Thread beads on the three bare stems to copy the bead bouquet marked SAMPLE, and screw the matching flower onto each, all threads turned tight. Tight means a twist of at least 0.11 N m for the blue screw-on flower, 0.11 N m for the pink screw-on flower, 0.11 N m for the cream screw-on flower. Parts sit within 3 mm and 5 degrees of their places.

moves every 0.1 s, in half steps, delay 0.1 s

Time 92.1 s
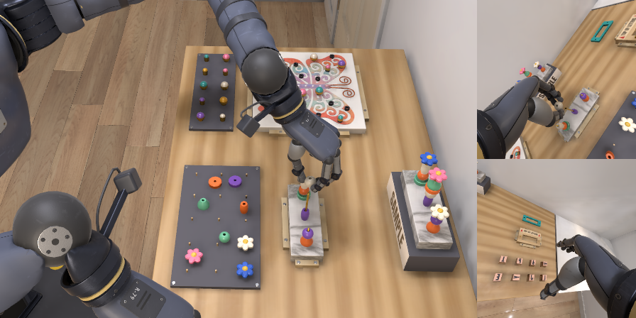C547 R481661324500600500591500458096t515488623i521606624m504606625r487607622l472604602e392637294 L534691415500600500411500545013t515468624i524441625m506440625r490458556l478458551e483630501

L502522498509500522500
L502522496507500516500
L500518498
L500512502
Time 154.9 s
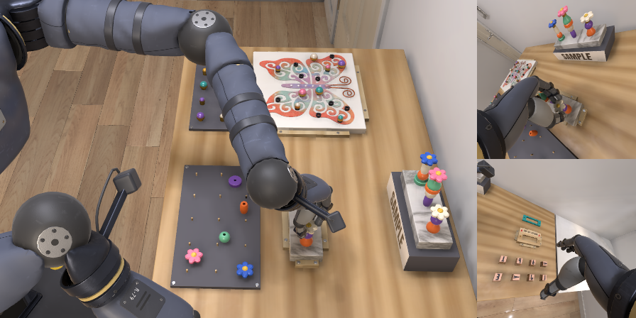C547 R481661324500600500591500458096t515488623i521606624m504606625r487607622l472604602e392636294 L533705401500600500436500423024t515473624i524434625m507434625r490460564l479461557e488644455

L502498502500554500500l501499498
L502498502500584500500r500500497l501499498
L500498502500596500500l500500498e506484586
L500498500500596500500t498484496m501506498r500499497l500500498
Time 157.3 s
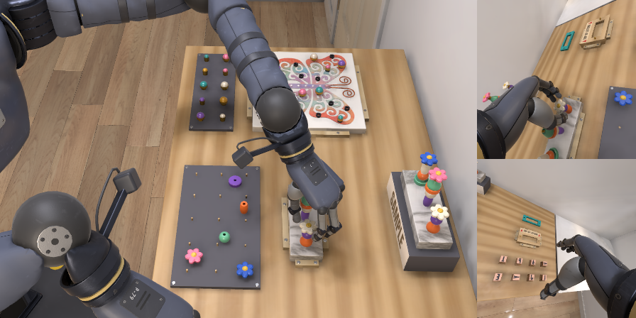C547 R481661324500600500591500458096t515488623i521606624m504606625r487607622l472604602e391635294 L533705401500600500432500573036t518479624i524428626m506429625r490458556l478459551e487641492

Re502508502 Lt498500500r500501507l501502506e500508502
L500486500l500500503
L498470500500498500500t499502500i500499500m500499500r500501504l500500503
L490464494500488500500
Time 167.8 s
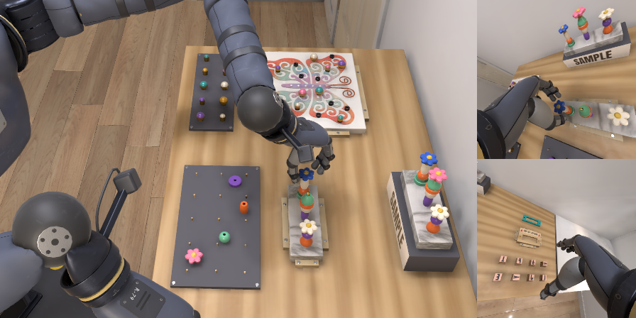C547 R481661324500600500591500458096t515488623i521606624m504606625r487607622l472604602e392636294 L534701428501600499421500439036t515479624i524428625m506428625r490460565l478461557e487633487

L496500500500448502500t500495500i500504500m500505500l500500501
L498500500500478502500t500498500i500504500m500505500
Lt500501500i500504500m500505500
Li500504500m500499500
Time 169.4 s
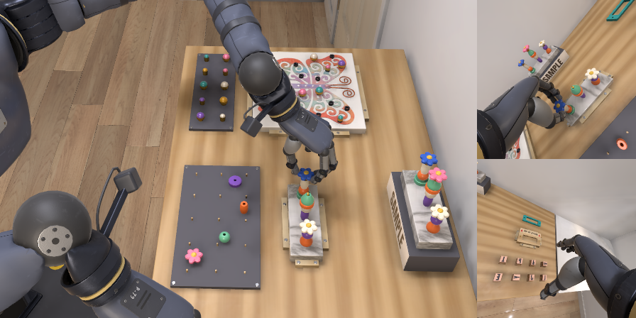C547 R481661324500600500591500458096t515488623i521606624m504606625r487607622l472604602e392636294 L534701428500600501409499542023t516473624i524435625m506434626r491460560l479460554e479633510

L502500500498568500500t500492498i499504499m500505498r500500499l500500499
L502500502498562500500t500499500i500501500m500501500r500500501l500500501
L502498500498540500500t500501500i500499500m500499500
L500500500500492500500t500502500i500497500m500497500e500490498
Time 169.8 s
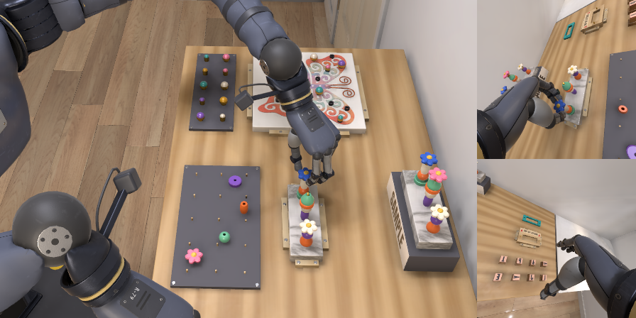C547 R481661324500600500591500458096t515488623i521606624m504606625r487607622l472604602e392636294 L534701428500600500441500581024t516474624i524435625m507434626r491460558l479460552e477636513

L500500500500452502500t499503500i500496500m500496500e500480496
L498500500500432502500t499504500i500494500m500494500r500500501l500500501
L500500500500426500500r500500502l500501503
L502498500500422498500t500501500l500501504
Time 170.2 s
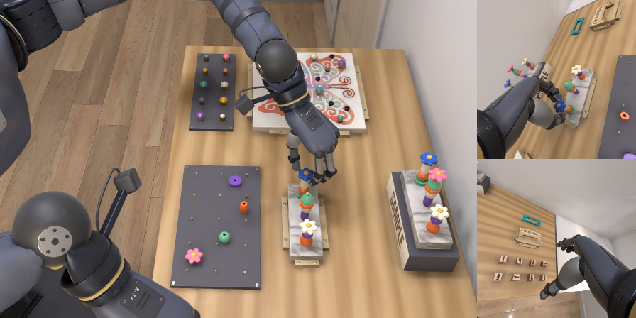C547 R481661324500600500591500458096t515488623i521606624m504606625r487607622l472604602e392636294 L534701429499600500424499565032t516477624i524431625m507430626r491460559l479460554e477633513

L502500500500412500500r500500502
L500500498500400500500r500500502l500500503e529490437
L500500498500392500500
L500500500502388500500r499500502e533492404
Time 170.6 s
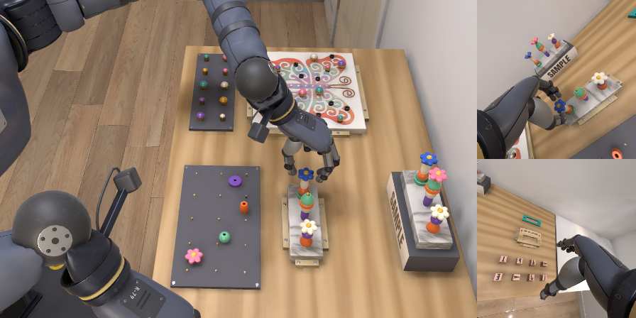C547 R481661324500600500591500458096t515488623i521606624m504606625r487607622l472604602e392636294 L534701429500600499400500508036t515478624i524428625m507427626r491460562l478461558e481632504

L500500500502386502500r499500502
L500500498502388500500t500496500i499504500m500505500r500500503l501500501e523506401
L498502498502406502500t500495500i499505500m500506500r500500502
L496502498502430502500t499495500m500506500
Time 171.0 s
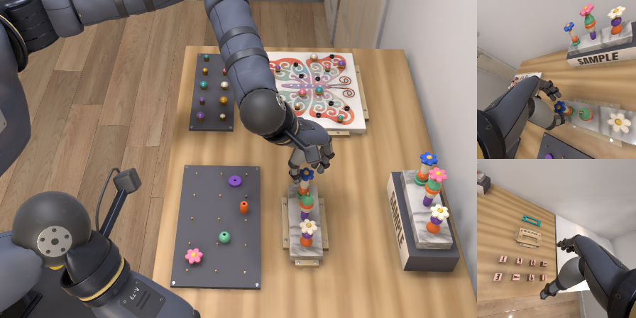C547 R481661324500600500591500458096t515488623i521606624m504606625r487607622l472604602e392636294 L535701428501600499426500433035t516478624i524428625m507428626r490460565l478461559e487632485

L496500500500460502500t499500500i500505500m500506500
L498500502t500501500i500504500m500501500
Li500505500
Li500505500
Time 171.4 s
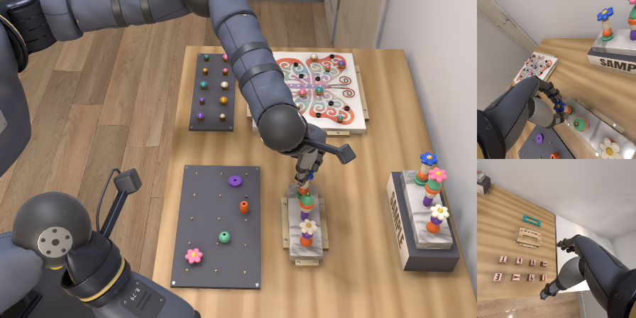C547 R481661324500600500591500458096t515488623i521606624m504606625r487607622l472604602e392636294 L534701428500600500452500412027t515476625i524434625m507433626r490460566l479461560e488634477

Lt500494499i500501500m499504499
Lt501490498i499503499m499506498r500500498l500500498
L500500498500516500500t501485497i499506498m499508497r500500497l500500497
L500500500500544500500t501488497i499506498l501500497e495486530
L500500500500572500500t500491498i499505498m500506498r500500497l501500497
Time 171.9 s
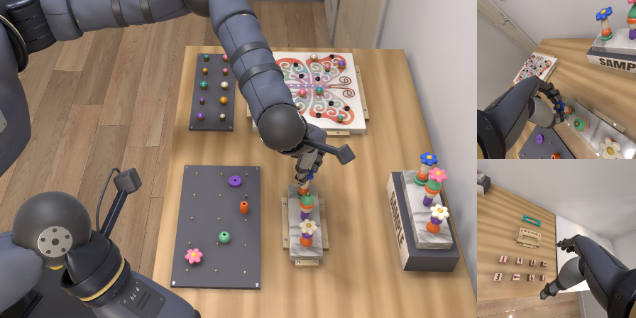C547 R481661324500600500591500458096t515488623i521606624m504606625r487607622l472604602e392636294 L534701428500600500448500414024t515474624i523435626m506434626r490460564l479461558e488634478

L500500500500596500500r500500497
L500500500500610500500t500490498l500500498e477492595
L498500502500612500500r500500497l500500498
L498500502500612500500t500488497i500505499m500506498l500500498e466502592
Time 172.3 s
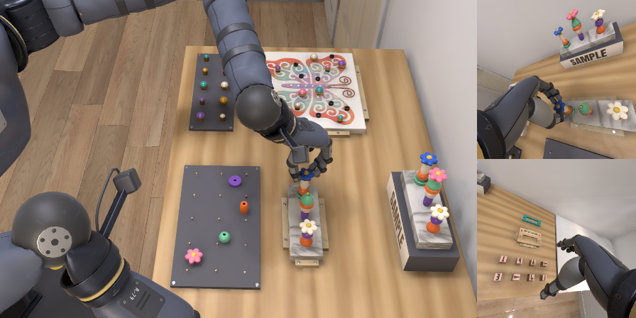C547 R481661324500600500591500458096t515488623i521606624m504606625r487607622l472604602e392636294 L534701428500600500407500463024t515474624i523436625m506435625r490460561l479461555e485631493

L498500502498610500500t500487496i500507498m500507497r500499497l500499498
L500500502498602500500t500486496m500508497l500499498e471500559
L500500502498586500500
L500500502498574500500r500499499l500499499
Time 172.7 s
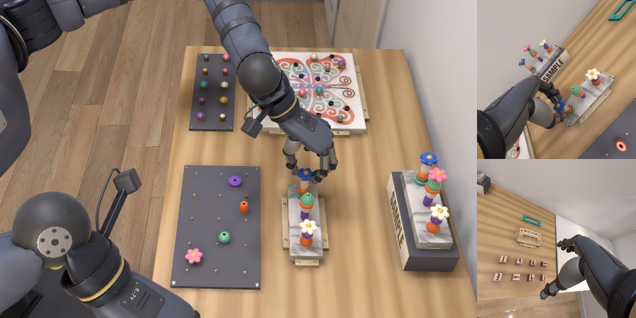C547 R481661324500600500591500458096t515488623i521606624m504606625r487607622l472604602e392636294 L534701428500600501409499541023t516473624i524436625m506435625r490460558l479460553e479632509

L500500502498566500500t500491498i499505499m500506498
L502500502500562500500t500497500i500501500m500502500
L502498502500548500500t500501500i500499500m500499500r500501501l500501501
L502500500498502502500t500502500i500498500m500498500e502496496
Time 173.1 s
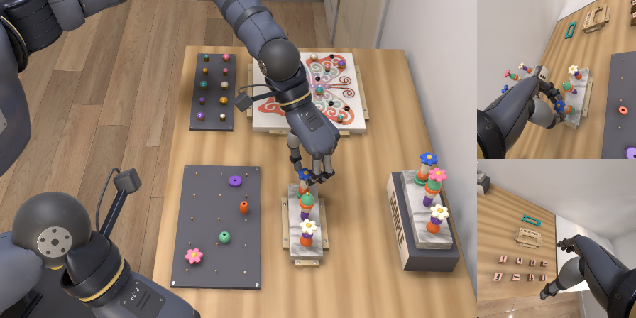C547 R481661324500600500591500458096t515488623i521606624m504606625r487607622l472604602e392636294 L534701428501600501440500580024t516474624i524435625m506434626r490459557l478459552e477634513

L500502500498456502500t499503500i500497500m500496500e498478498
L498500500500434502500t500504500i500496500m500496500e502494496
L498500500500430500500t500503500
L500500500500426500500t500501500i500496500m500497500r500500502l501500502
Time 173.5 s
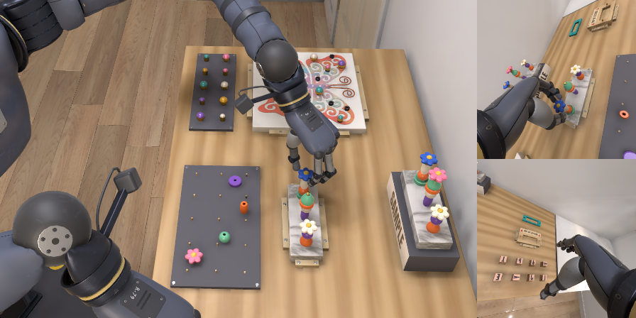C547 R481661324500600500591500458096t515488623i521606624m504606625r487607622l472604602e392636294 L534701428500600500426500568031t516477624i525432625m506431626r491460558l478460553e477633513

L502498498500414500500r499499505
L502500498500400500500i499498500l501501505
L500500498502392500500r500501503
L500500500502386500500r500501503l500500504e535496404
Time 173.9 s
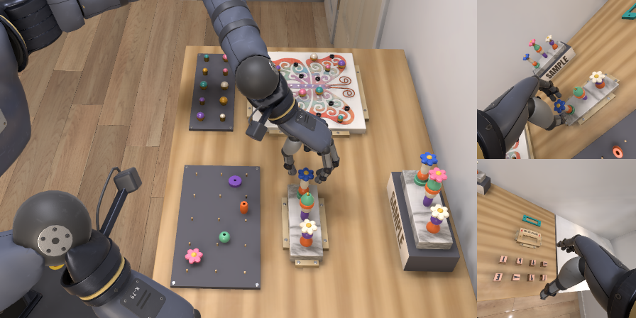C547 R481661324500600500591500458096t515488623i521606624m504606625r487607622l472604602e392636294 L534701428499600499401499512036t516478624i524428625m506428626r490459562l479460555e481633506

L500500500502386500500r500500502l500500502
L500500500502386500500t499497500i500502500m500503499r500499503l500500502e525504399
L498500498502402502500t499495500i500505500m500506499
L498500498502424502500r500500501
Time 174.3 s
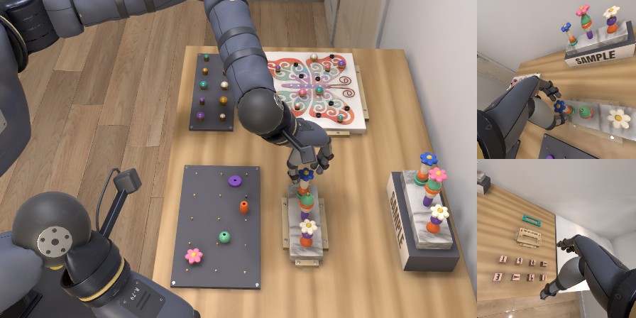C547 R481661324500600500591500458096t515488623i521606624m504606625r487607622l472604602e392636294 L534701429501600499424500435035t515478624i524428625m506428626r490460565l479461559e487633486

L498502500502456502500t500495500i500505500m500505500
L498500500500482500500t500501500i500505500m500501500
Li500505500m500499500
Lt501497499i500501499m500501499
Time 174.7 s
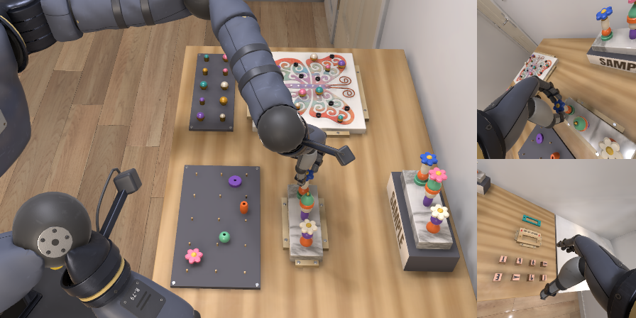C547 R481661324500600500591500458096t515488623i521606624m504606625r487607622l472604602e392636294 L534701428500600500452500412026t515475625i524434626m506433625r490460566l479461560e488635477

L500500500500502502500t501491498i499503499m500504499r500500498l500500498
L500500500500524502500r500500497l501500497
L500500500500552500500t501492499i499504499m500504499e494486540
L500500502500582498500t500491499i500505499m500505499r500500497l501499497
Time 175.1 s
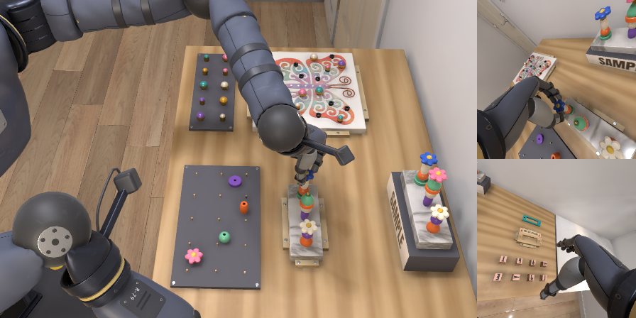C547 R481662324500600500591500458096t515488623i521606624m504606625r487607622l472604602e392636294 L534701428500600500447500415025t515474624i524434625m506433625r490460564l479461558e488635478

L500500502500602500500t500490498r500500497
L500500500500610500500t500489497l500500498e475494595
L500500500500614500500t501487497i499506498m500505498r500500497l500500498
L500500500498612500500t501486496m500506497l500500498e464504592
